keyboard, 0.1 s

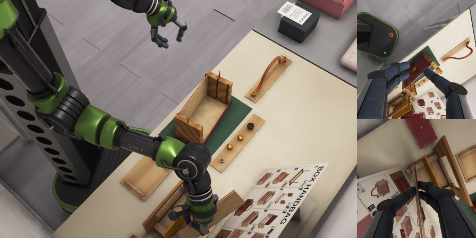R -1 1076 301, -14 99 -8, -47 1 89, 0, tips 0 -7 145, 12 8 147, -12 8 147. L -62 984 868, 22 98 -3, 97 -21 14, 28, tips 0 23 145, 12 -22 146, -12 -22 146. Base. Camera 2039, -4 86 50, 100 4 0

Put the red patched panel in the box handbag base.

R> d2 r5 w7 i2 e4 l4
